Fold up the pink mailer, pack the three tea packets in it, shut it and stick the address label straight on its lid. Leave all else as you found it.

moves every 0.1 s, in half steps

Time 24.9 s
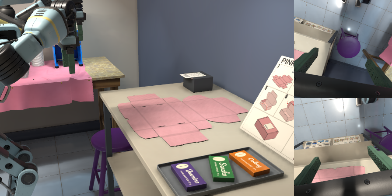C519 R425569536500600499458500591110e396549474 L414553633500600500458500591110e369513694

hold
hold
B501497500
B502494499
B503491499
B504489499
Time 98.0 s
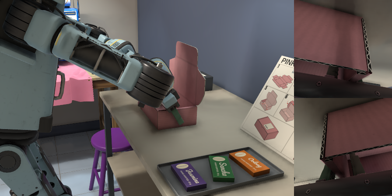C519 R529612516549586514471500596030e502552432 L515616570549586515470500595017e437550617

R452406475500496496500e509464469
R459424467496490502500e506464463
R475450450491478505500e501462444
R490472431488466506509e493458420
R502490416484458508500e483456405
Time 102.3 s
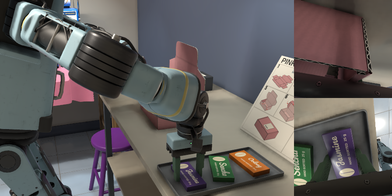C519 R527618430500600499404499471054e481528380 L515616570549586515470500595017e437550617

R502454504
R501410511
R499406538
R495430570
R495448597e545496540
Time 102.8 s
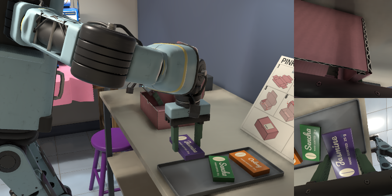C519 R526599441500600499404500471054e482524380 L515616570549586515470500595017e437550617

R493460614e558498556
R493468623e564502569
R491478623e564508577
R492486625e560510588
R493494627e556512597
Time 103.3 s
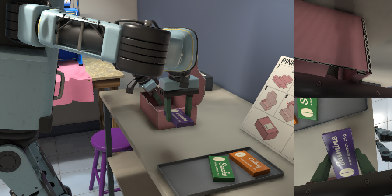C519 R523592474500600499404499471054e498525399 L515616570549586515470500595017e437550617

R493500627502500499500e550512603
R492502625e543512606
R492500625e534510611
R493500627e525510615
R493502627e516508620
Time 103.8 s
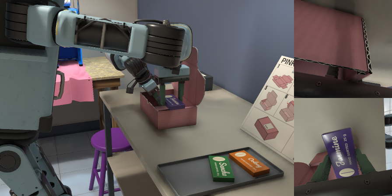C519 R521592509500600499404500471054e509528430 L515616570549586515470500595017e437550617

R491504623e506508618
R491508615e498508611
R492518600
R497542569
R500566540
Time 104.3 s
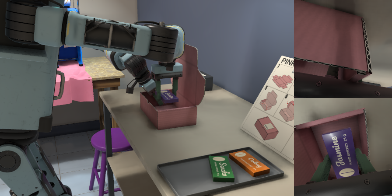C519 R518598534500600499404499471054e508532458 L515616570549586515470500595017e437550617

R504596516
R502610504
R501586497
R503548496e493516504
R504518498
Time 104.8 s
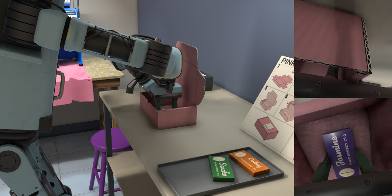C519 R518618536500600500404500471054e504543463 L515616570549586515470500595017e437550617

R502506499
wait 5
R502500499
hold
hold
hold
R502502499500500500517
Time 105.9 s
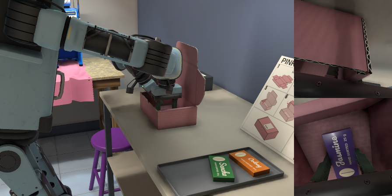C519 R518618535500600500404500471054e504542463 L515616570549586515470500595017e437550617

hold
hold
hold
R501472502
R503422501
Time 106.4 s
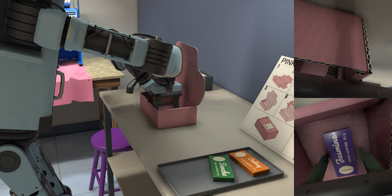C519 R518614536500600500404500471071e504542463 L515616570549586515470500595017e437550617

R504392496
R504398487
R509422469
R516452447e515468445
R524476418e512478422
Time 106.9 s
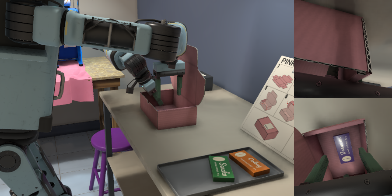C519 R521592526500600500404500471071e509530453 L515616570549586515470500595017e437550617

R530490395e507488402
R532498383499502503503e499492393
R533498380e492492392
R534498382500500500504e485490395
R537500383500502500500
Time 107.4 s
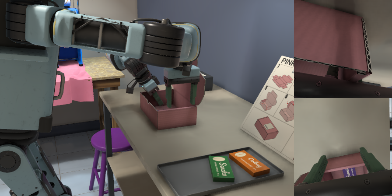C519 R529591494500600500404500471076e508527424 L515616570549586515470500595017e437550617

R540502384498508501500
R545506385498516501500
R548510386500522500503
R550512387500524500500e467492436
R551520389498524501500e471494447
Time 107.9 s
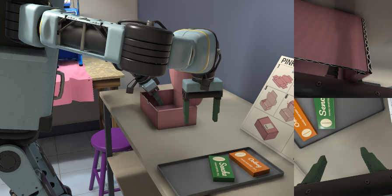C519 R542593463500600500401500489079e500526402 L515616570549586515470500595017e437550617

R551534393500524500500e475502459
R545554399498524501500
R545562403499522498500
R533554427499516498500
R516528465
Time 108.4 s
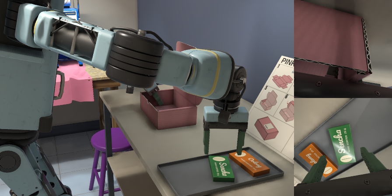C519 R552606439500600500400500507079e494529394 L515616570549586515470500595017e437550617

hold
hold
hold
hold
hold
R502500504
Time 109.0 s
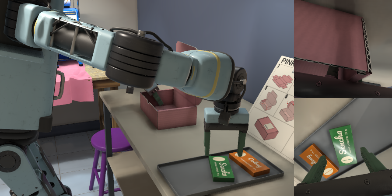C519 R552606439500600500400500507079e494529394 L515616570549586515470500595017e437550617

hold
hold
hold
R498544496501500502495
R493580495
R494568496
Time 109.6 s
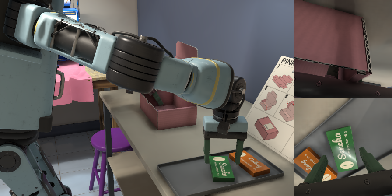C519 R551615439499600500400499507074e494533396 L515616570549586515470500595017e437550617

R500532500
R503512501
hold
hold
R500500500500500500475
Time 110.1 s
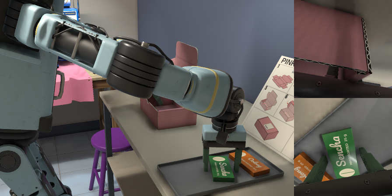C519 R551619439499600500400499507074e494534397 L515616570549586515470500595017e437550617

hold
R502502499
hold
hold
R502502499500500500494
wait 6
R501454502e499474489
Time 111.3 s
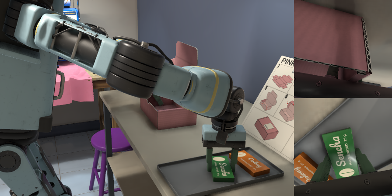C519 R551619439500600500400500507054e494534396 L515616570549586515470500595017e437550617

R498406510500498500500
R489392535500492500500
R475412562499486503500
R467436586499482503500
R461456600501480502500
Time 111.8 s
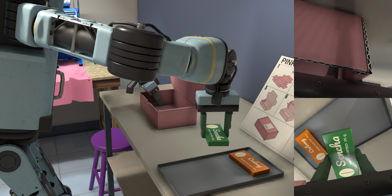C519 R546595451500600500400500498054e495526395 L515616570549586515470500595017e437550617

R459476608501476502500e529494544
R457490609500476500500e534496554
R456496612500476500500e533502562
R458498611501478502500e531508570
R462498611501484502500e531506579
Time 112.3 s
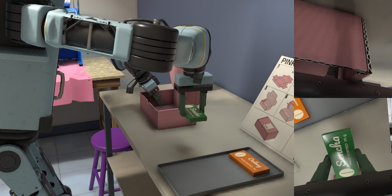C519 R534591481499600500403499476054e504526411 L515616570549586515470500595017e437550617

R465502612500490500500
R468504615500494500500
R471502616
R471504616
R470504614502500499500e505504603
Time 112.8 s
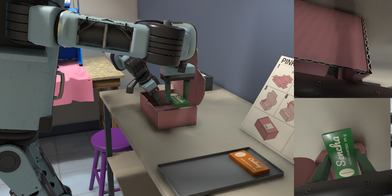C519 R525592512499600499404499471054e510529437 L515616570549586515470500595017e437550617

R470508609e497504600
R475514600e490508595
R483534573e488518573
R489554546
R497582520
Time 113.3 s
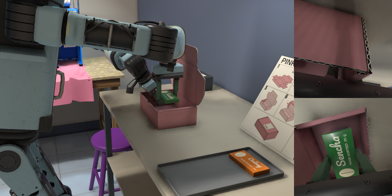C519 R518599535499600499404499471054e507533459 L515616570549586515470500595017e437550617

R501598506
R500580500
R500544500
R503516501
hold
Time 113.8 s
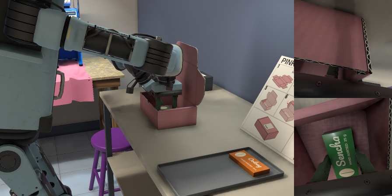C519 R518615536499600500404499471054e504541462 L515616570549586515470500595017e437550617

R502502499
hold
R502502499500500500517
hold
R502502499
hold
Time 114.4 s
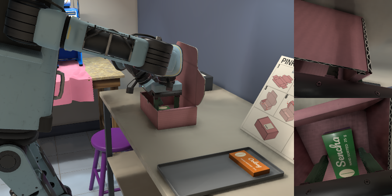C519 R518615535500600500404500471071e504542462 L515616570549586515470500595017e437550617

R502492499
R503448501
R502402499e519446488
R505400488e520442477
R511424468
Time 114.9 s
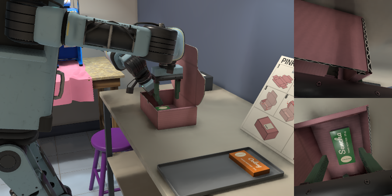C519 R519597533500600500404500471071e507533459 L515616570549586515470500595017e437550617

R518456437
R526476410
R530492391
R532496383499500503503e499488393
R535498379e491486393
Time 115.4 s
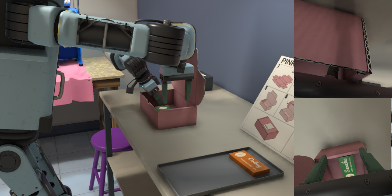C519 R526592506499600500404499471074e510528435 L515616570549586515470500595017e437550617

R538498380498500501503e483488396
R546500383e477490406
R558504390500498500500e476492422
R576506401500496500500e481494445
R586510409498496501503e487498466
